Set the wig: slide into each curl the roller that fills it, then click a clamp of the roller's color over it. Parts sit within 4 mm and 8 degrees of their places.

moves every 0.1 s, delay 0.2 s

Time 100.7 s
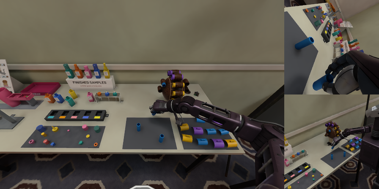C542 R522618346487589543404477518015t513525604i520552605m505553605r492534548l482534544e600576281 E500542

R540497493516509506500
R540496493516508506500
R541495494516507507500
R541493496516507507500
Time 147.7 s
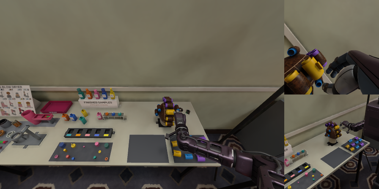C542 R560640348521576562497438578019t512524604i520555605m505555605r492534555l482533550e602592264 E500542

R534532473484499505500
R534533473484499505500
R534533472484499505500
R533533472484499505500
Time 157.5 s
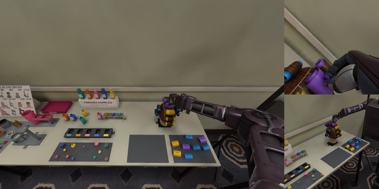C542 R551631376502597525498475597000t512532604i519545605m503544606r492536547l482535543e590571293 E500542

Rt503516494i499493498m503490495
Rt501506498i500498499m502497498
Rt500499500i500501500m500501500
Rt500497500i500503500m499503500
Rt500495500i500505500m498505500
Rt501492500i500509500m500509500r500499503l500499503
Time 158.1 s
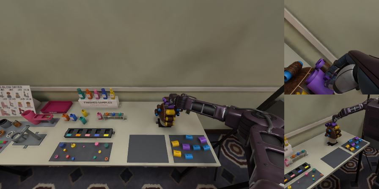C542 R551631376502597525498475597002t511531604i519546605m501545606r492536547l482535543e591571293 E500542

Rt502495500i500507500m502510500
Rm504506500r500498505l500498505
R499498499t501500500i501501500m504501500r500500503l500500503
R499490497r500501503l500500502
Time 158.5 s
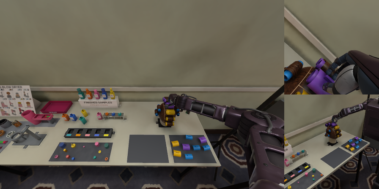C542 R551632376502597524498476597019t512524604i519554605m502555605r492535550l482534545e591571293 E500542

R500483492r500500502l500500501
R503484475500499500500l500500501
R505492458r500498502l501499502
R508505451499498500500r500499502
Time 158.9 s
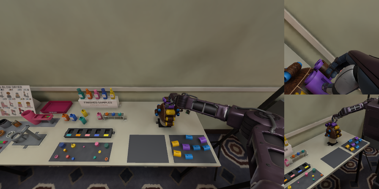C542 R551627374502597525498475597018t513524604i520555605m505555605r492535553l482534548e595569290 E500542

R509518452498498500500e522503472
R510530457496497500500
R510538463495497500500
R510543470494497500500
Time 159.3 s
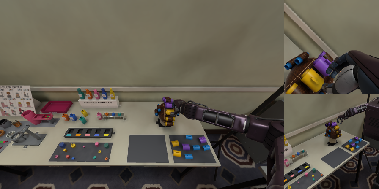C542 R554630357501597524495476597018t513524604i520555605m505555605r492534555l482533550e602569281 E500542

R510546474493497500500
R510548478493497500500
R509550482493497500500e495516499
R507551486493497499500e491518503
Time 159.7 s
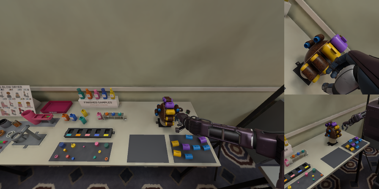C542 R559647344500599516491484598018t513524604i520555605m505555605r492534555l482533550e605574274 E500542

R506551488494497499500e488521505
R505549491495497500500
R504546493495497500500
R502538495496498500500
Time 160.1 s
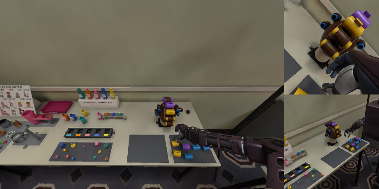C542 R563671336500600505486495599018t513524604i520555605m505555605r492534555l482533550e600585275 E500542

R500530497497498500500
R500521498
R500513499
hold
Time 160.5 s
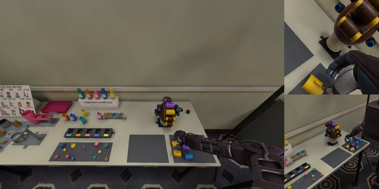C542 R564685335500600500483500599018t513524604i520555605m505555605r492534555l482533550e596591276 E500542

hold
hold
R499507500
R499514501
